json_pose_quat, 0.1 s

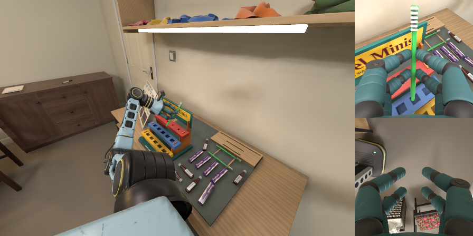R 364 -526 316, 1 -2 -100, 28 -96 2, 24, tips 19 -20 131, 19 20 131, -19 20 131, -19 -20 131. L 264 647 272, 83 -18 -54, -21 -98 0, 2, tips 19 9 130, 19 -10 131, -19 -10 130, -19 8 131. Base. Head 70 34. Camera 81 84 647, 28 78 -56, 94 -34 0
{"right": {"position": [0.364, -0.526, 0.316], "rotation": [0.009, 0.990, 0.139, 0.005], "gripper": 0.024, "thumb": [0.019, -0.020, 0.131], "index": [0.019, 0.020, 0.131], "middle": [-0.019, 0.020, 0.131], "ring": [-0.019, -0.020, 0.131]}, "left": {"position": [0.264, 0.647, 0.272], "rotation": [0.050, 0.871, -0.094, 0.479], "gripper": 0.002, "thumb": [0.019, 0.009, 0.130], "index": [0.019, -0.010, 0.131], "middle": [-0.019, -0.010, 0.130], "ring": [-0.019, 0.008, 0.131]}, "base": [0.000, 0.000, 0.000], "head": [1.225, 0.595]}

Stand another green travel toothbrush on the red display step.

{"right": {"ring": [-0.019, -0.021, 0.131]}, "left": {"position": [0.259, 0.686, 0.280], "rotation": [0.014, 0.839, -0.029, 0.543], "gripper": 0.000, "thumb": [0.019, -0.014, 0.117], "index": [0.019, 0.025, 0.105], "middle": [-0.019, 0.025, 0.105], "ring": [-0.019, -0.025, 0.106]}}
